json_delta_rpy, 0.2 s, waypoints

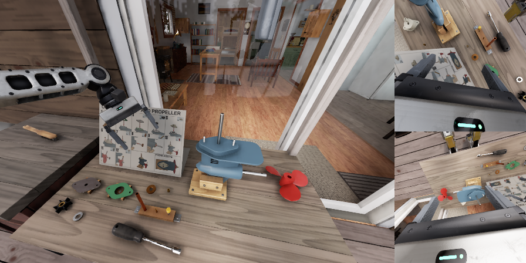R 268 -79 534, 0 0 -100, 0 100 0, 110. L 449 267 243, -12 -49 -86, -73 63 -26, 110. Base. Head 9 36. Camera 126 14 526, 79 13 -59, 16 -99 0

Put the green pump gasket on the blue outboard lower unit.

{"right": {"position": {"x": 0.0, "y": -0.1, "z": -0.2}}, "left": {"position": {"x": -12.4, "y": 24.8, "z": -59.2}, "rotation": {"roll": -0.8, "pitch": 4.9, "yaw": 11.0}}, "base": {"forward": -0.2, "left": 0.0, "turn_left": 0.0}}
